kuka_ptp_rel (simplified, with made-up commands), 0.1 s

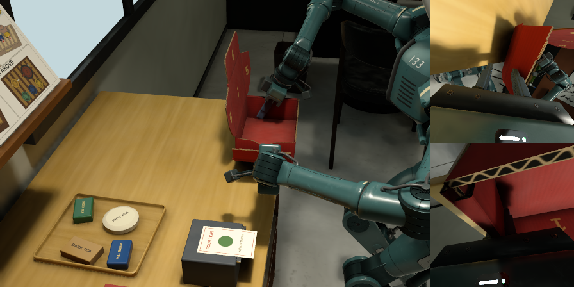R joints 105 30 -115 109 -111 64 -95, 504 -96 820, 45 2 -89, -3 100 1, 9. L joints 81 75 -87 100 -43 62 -165, 446 248 872, 8 -79 -61, 5 -61 79, 41. Torso joints 268. Base. Camera 357 1251 1644, 18 -80 -57, -98 -20 -3

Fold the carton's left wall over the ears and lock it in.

R: GRIP(6.6)
L: PTP_REL {A1 0.71, A2 -1.71, A3 0.55, A4 -0.28, A5 -0.21, A6 0.26, A7 1.39}
L: GRIP(76.1)
